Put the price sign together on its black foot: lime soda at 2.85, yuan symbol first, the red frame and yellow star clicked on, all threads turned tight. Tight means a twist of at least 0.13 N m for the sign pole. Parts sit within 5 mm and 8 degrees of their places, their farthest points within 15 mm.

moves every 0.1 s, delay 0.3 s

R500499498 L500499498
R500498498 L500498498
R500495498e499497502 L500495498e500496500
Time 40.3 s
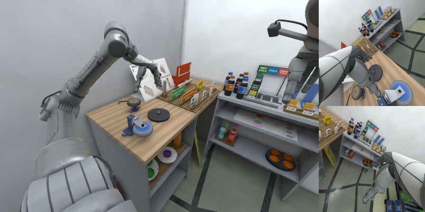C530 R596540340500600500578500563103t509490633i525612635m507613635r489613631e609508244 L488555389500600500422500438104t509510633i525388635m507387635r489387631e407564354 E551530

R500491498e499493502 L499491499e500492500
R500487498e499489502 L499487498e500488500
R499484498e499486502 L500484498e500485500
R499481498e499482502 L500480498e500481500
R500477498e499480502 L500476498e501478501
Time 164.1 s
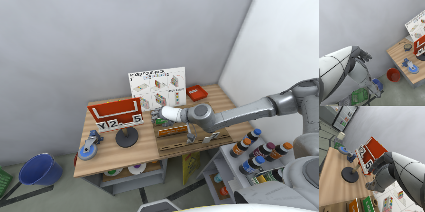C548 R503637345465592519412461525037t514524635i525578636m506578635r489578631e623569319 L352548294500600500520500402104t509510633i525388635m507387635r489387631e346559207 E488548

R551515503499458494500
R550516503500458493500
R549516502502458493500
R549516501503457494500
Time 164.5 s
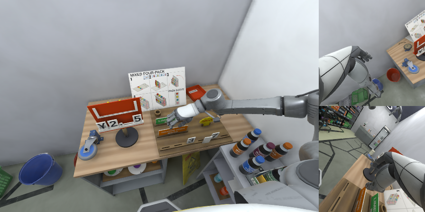C548 R524645345467595497410468470037t514524635i525578636m506578635r489578631e627572313 L352548294500600500520500402104t509510633i525388635m507387635r489387631e346559207 E488548

R550516500503457494500
R550516500504458494500
R549516500505459494500
R545519500505462495500
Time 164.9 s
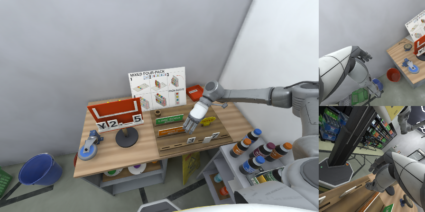C548 R547652345481597484443476422037t514524635i525578636m506578635r489578631e620571321 L352548294500600500520500402104t509510633i525388635m507387635r489387631e346559206 E488548

R537522500504467496500
R524523500502479496500
R511520500501491497500
R503513500
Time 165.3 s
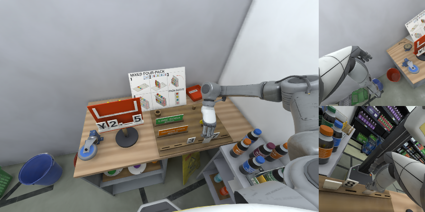C548 R568660345496599485496485401037t514524635i525578636m506578635r489578631e614570326 L352548294500600500520500402104t509510633i525388635m507387635r489387631e346559206 E488548

hold
hold
hold
hold
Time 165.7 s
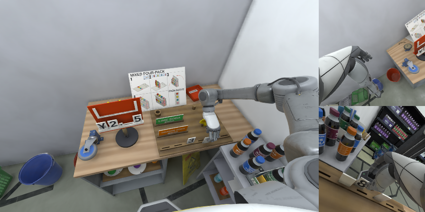C548 R574669346502599486515486402037t514524635i525578636m506578635r489578631e611573328 L352548294500600500520500402104t509510633i525388635m507387635r489387631e346559206 E488548

hold
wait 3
R500499499
hold
hold
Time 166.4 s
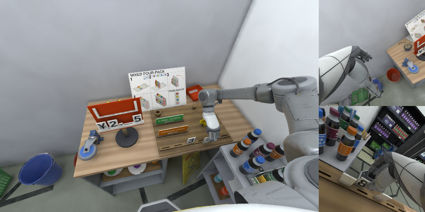C548 R574669346502599487515486402037t514524635i525578636m506578635r489578631e611573328 L352548294500600500520500402104t509510633i525388635m507387635r489387631e346559206 E488548

hold
R502505496500498500500t501506500i500495500m500497500r500497500
R503511492500497501500t501508500i500494500m500495500r500495500
R502513493i500494500m500495500r500495500
R501513496500499500500t501506500i500493500m500495500r500495500
R501512498t501506500i500493500m500495500r500495500
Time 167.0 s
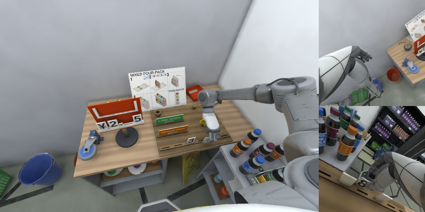C548 R575670345502599486517486402033t515527635i525576636m506577635r489577631e610573328 L352548294500600500520500402104t509510633i525388635m507387635r489387631e346559206 E488548

R501511499t501505500i500493500m500495500r500495500
Rt501506500i500493500m500495500r500495500
R501502499t501505500i500493500m500495500r500495500
Rt501505500i500493500m500495500r500495500
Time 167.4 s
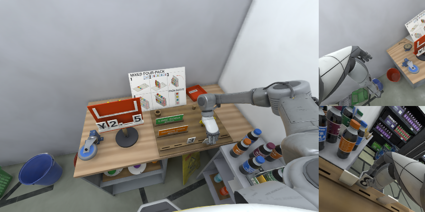C548 R575676343502599486518486403017t516535635i525567636m506570636r489571631e609577328 L352548294500600500520500402104t509510633i525388635m507387635r489387631e346559206 E488548

Rt501506500i500493500m500495500r500495500
Rt501506500i500494499m500495500r500495500
Rt500501500i500497499m500494500r500495500
Rt500500499m500494500r500494500
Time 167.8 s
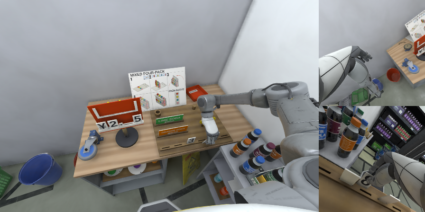C548 R575677343502599486518486403005t517541635i525560636m506564636r489564631e609578327 L352548294500600500520500402104t509510633i525388635m507387635r489387631e346559206 E488548

Rt501506498i499495498m500499499r500499500
Rt502514496i498492498m500499499r500499499
R500499499t503521494i498490497m500499498r500498499
R500494499t503523492i497487495m500496497
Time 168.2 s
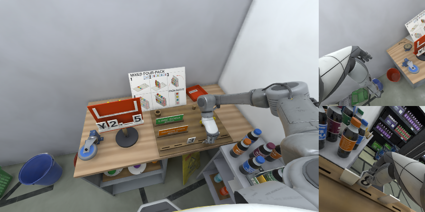C548 R575677343502599486518486403002t517540635i526558636m506558636r489559632e609578327 L352548294500600500520500402104t509510633i525388635m507387635r489387631e346559206 E488548

R501488499t502522492m500495497r500497499
R501482499t502521492r500497499e504485502
R501476499t502521492e505482502
R501468499t502521492
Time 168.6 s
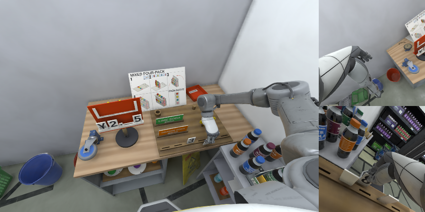C548 R575676343502599487518486403000t517543635i526557637m506560635r489559632e609577327 L352548294500600500520500402104t509510633i525388635m507387635r489387631e346559206 E488548

R501462499t502521492
R501466499t502521492
R501475499t502521492
R500487499500500500500t502521492
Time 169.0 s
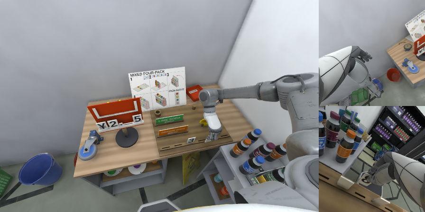C548 R575664343502599487518487403000t517543635i526557636m507560635r489559632e612570327 L352548294500600500520500402104t509510633i525388635m507387635r489387631e346559206 E488548

Rt502521492
R501499500t502521492
Rt502521492
R499499499500501500500t502521492
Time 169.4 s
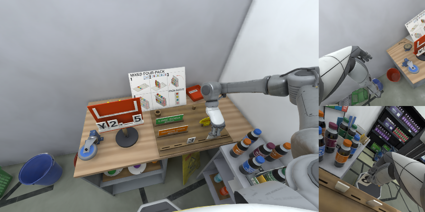C548 R575655343502599487518487403000t517543635i526557636m507560635r489559632e615563327 L352548294500600500520500402104t509510633i525388635m507387635r489387631e346559206 E488548

R490496499499508501500t502521492
R478493499498518501500t502521492
R466490498498528502500t502521492
R457487498498535502500t502521492i496487495
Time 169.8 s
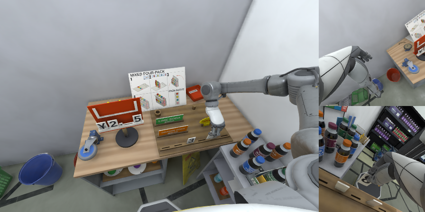C548 R574655343502599487516487402000t517543635i526557636m507560635r489559632e615563326 L352548294500600500520500402104t509510633i525388635m507387635r489387631e346559206 E488548

R452485498497539502500t502521492
R450484497497541503500t502521492
R450484497498542504500t502520492
R450484497499542504500t502520492
